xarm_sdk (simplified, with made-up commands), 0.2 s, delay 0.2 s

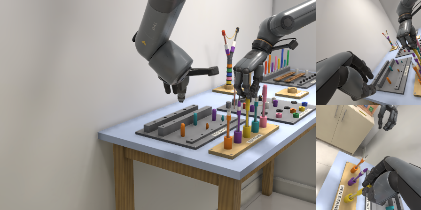R 399 -208 146, 0 0 -100, 46 89 0, 1, tips 17 38 122, 24 54 124, 6 57 124, -14 43 56. L 487 87 206, 17 -48 -86, -50 71 -50, 14, tips 17 -32 124, 25 -62 124, 6 -62 125, -14 -63 121. Camera -12 1062 491, 48 -83 -28, -87 -50 -1
right.set_servo_cartesian([399.0, -207.5, 146.0, 179.8, 0.2, 152.3])
right.set_gripper_position(12)
right.move_thumb(17.4, 37.7, 122.1)
right.move_index(24.1, 53.7, 124.0)
right.move_middle(5.6, 57.4, 124.3)
right.move_ring(-13.5, 42.6, 56.1)
left.set_servo_cartesian([487.1, 86.9, 206.4, -150.0, -7.1, -148.8])
left.set_gripper_position(124)
left.move_thumb(16.6, -31.7, 124.1)
left.move_index(24.9, -62.1, 124.5)
left.move_middle(5.6, -62.4, 124.9)
left.move_ring(-14.0, -62.6, 121.2)

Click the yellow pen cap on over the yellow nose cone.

right.set_servo_cartesian([398.9, -206.7, 151.8, 180.0, 0.0, 152.4])
right.set_gripper_position(0)
right.move_thumb(18.2, 47.0, 119.5)
right.move_index(23.1, 47.8, 122.0)
right.move_middle(5.6, 51.3, 122.3)
right.move_ring(-13.4, 42.7, 56.0)
left.set_servo_cartesian([486.8, 86.9, 206.8, -150.0, -7.1, -148.8])
left.set_gripper_position(122)
left.move_thumb(16.9, -31.2, 123.5)
left.move_index(24.5, -61.8, 125.3)
left.move_middle(5.6, -62.8, 124.5)
left.move_ring(-14.4, -62.5, 121.2)
